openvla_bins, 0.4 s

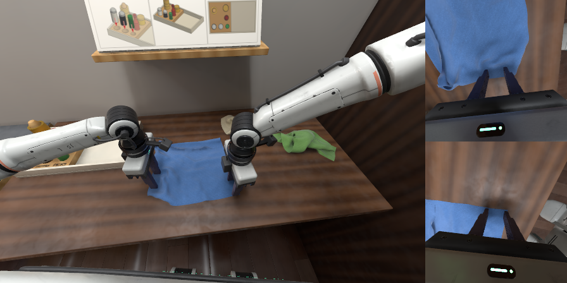R 70 148 521, 0 66 75, 21 73 -65, 44. L -201 129 538, 0 66 75, 4 75 -66, 44. Base. Head 3 49. Camera 1303, 0 -66 -75

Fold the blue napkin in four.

128 131 132 128 128 128 76 128 131 131 127 128 128 77 128 128 128 128 128
